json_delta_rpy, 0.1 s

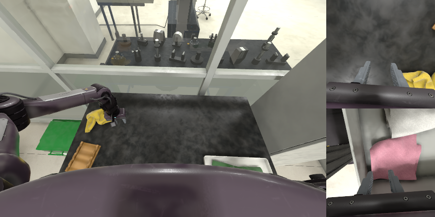R -133 -274 766, 0 0 -100, -4 -100 0, 34. L 466 274 908, -1 0 -100, -18 98 0, 46. Base. Head 0 58. Camera 122 0 1622, 53 0 -85, 0 -100 0

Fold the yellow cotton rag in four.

{"right": {"position": {"x": 2.5, "y": -9.4, "z": 14.9}}}
